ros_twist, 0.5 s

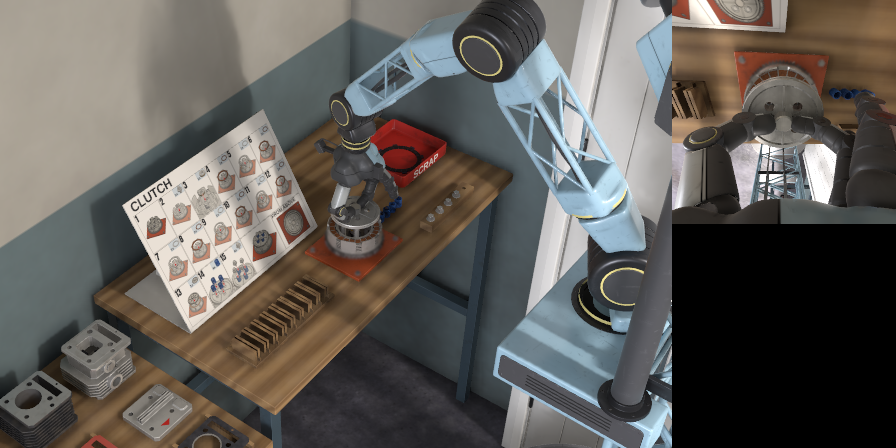R 650 30 108, 0 -4 -100, 3 -100 4, 17, tips 0 -22 157, 30 99 175, 0 18 160, -30 99 175. Base. Camera -359 1367 1486, 48 -60 -65, -78 -63 1

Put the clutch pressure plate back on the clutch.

twist: {linear: {x: 0.001, y: 0.003, z: -0.012}, angular: {x: 0.00, y: 0.00, z: -0.02}}
gripper: {position: 0.003}
thumb: {thumb_x: 0.000, thumb_y: 0.000, thumb_z: 0.000}
index: {index_x: 0.000, index_y: 0.000, index_z: 0.000}
middle: {middle_x: 0.000, middle_y: 0.000, middle_z: 0.000}
ring: {ring_x: 0.000, ring_y: 0.000, ring_z: 0.000}
cmd_vel: {linear: {x: 0.000, y: 0.000}, angular: {z: 0.000}}
